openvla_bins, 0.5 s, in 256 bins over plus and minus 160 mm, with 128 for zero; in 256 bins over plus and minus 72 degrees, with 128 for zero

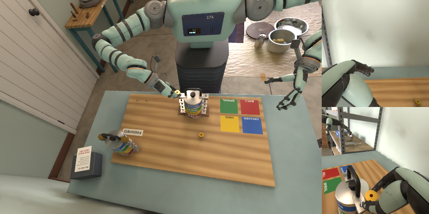R 71 -63 680, 66 12 74, 43 75 -50, 10, tips 12 23 104, 13 54 105, 6 38 52. L 401 -46 552, -63 43 65, -4 -85 53, 81, tips 13 16 100, 17 -94 102, 3 -95 102. Base. Camera 775, -19 -47 -86

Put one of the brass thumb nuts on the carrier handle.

131 127 129 128 128 128 0 128 128 128 128 128 128 128 128 128 128 128 128 128 128 128 255 128 128 128 128 128 128 128 128 128 128 128 128
